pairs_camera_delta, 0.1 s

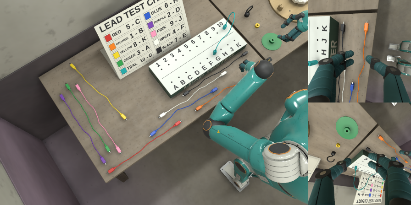R 571 -315 1342, -42 18 89, -24 92 -30, 40, tips 0 -29 146, 12 28 147, -12 28 147. L 426 -136 1379, 6 -5 100, 60 80 1, 28, tips 0 23 146, 12 -22 146, -12 -22 147. Base. Camera 1351, 0 -32 -95

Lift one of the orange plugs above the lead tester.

R: position x=+0 y=+0 z=+0 grip=-1 thumb thumb_x=+0 thumb_y=+0 thumb_z=+0 index index_x=+0 index_y=-1 index_z=+0 middle middle_x=+0 middle_y=+0 middle_z=-1 | L: position x=+8 y=+5 z=+6 rotation rx=-6.9 ry=-1.8 rz=+5.8 grip=-1 index index_x=+0 index_y=+0 index_z=+0 middle middle_x=+0 middle_y=-1 middle_z=+0 | base forward=+0 left=+0 turn_left=+0.0
